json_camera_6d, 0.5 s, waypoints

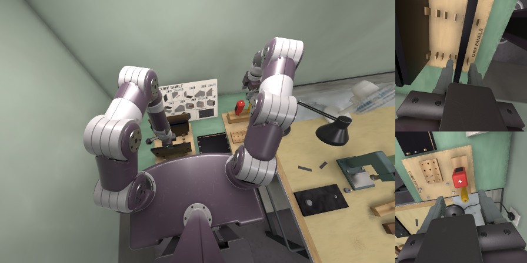R 288 -231 858, 0 41 91, -18 -90 40, 66. L -161 75 858, 0 41 91, 18 90 -40, 32. Base. Camera 1825, 0 -41 -91
{"right": {"position": [0.288, -0.231, 0.858], "rotation": [-0.984, 0.163, -0.072, -0.178, -0.899, 0.399], "gripper": 0.066}, "left": {"position": [-0.161, 0.075, 0.858], "rotation": [0.984, -0.163, 0.072, 0.178, 0.898, -0.403], "gripper": 0.032}, "base": [0.000, 0.000, 0.000]}

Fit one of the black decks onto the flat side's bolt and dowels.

{"right": {"position": [0.288, -0.231, 0.858], "rotation": [-0.984, 0.164, -0.071, -0.178, -0.899, 0.399], "gripper": 0.066}, "left": {"position": [-0.161, 0.096, 0.907], "rotation": [0.984, -0.163, 0.072, 0.179, 0.898, -0.402], "gripper": 0.032}, "base": [0.000, 0.000, 0.000]}
